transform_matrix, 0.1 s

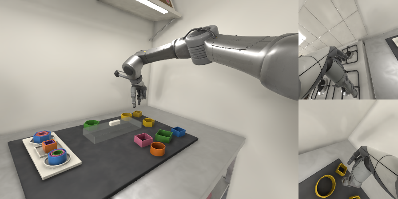R 593 -778 92, -1 1 -100, -7 -100 -1, 30, tips 13 18 134, 17 83 135, 7 47 80, -11 44 71. L 674 0 255, 0 0 -100, -100 0 0, 104, tips 9 10 133, 25 -112 135, 7 -113 135, -11 -113 131. Base. Camera 291 8 320, 27 -93 -23, -95 -30 9
right matrix: 0.998 -0.066 -0.010 0.593 -0.066 -0.998 0.009 -0.778 -0.011 -0.008 -1.000 0.092; gripper: 0.030; thumb: 0.013 0.018 0.134; index: 0.017 0.083 0.135; middle: 0.007 0.047 0.080; ring: -0.011 0.044 0.071
left matrix: 0.000 -1.000 -0.001 0.674 -1.000 0.000 0.002 0.000 -0.002 0.001 -1.000 0.255; gripper: 0.104; thumb: 0.009 0.010 0.133; index: 0.025 -0.112 0.135; middle: 0.007 -0.113 0.135; ring: -0.011 -0.113 0.131
base: 0.000 0.000 0.000

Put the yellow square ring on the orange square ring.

right matrix: 0.998 -0.068 -0.003 0.591 -0.068 -0.998 0.001 -0.801 -0.004 0.000 -1.000 0.073; gripper: 0.031; thumb: 0.014 0.018 0.134; ring: -0.011 0.044 0.072
left matrix: 0.000 -1.000 -0.001 0.674 -1.000 0.000 0.002 0.000 -0.002 0.001 -1.000 0.254
